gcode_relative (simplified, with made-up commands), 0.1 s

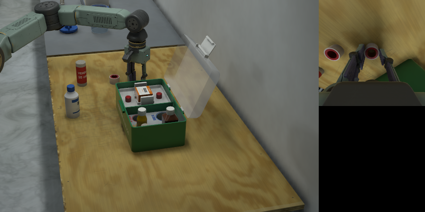R 763 -69 33, 0 0 -100, 49 -87 0, 39. Base. Camera 15 -1486 883, 44 74 -51, 86 -50 2

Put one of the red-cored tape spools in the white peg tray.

G91 G1 X0.3 Y-0.6 Z6.0 A0.0 B0.0 C-0.2 S36.2
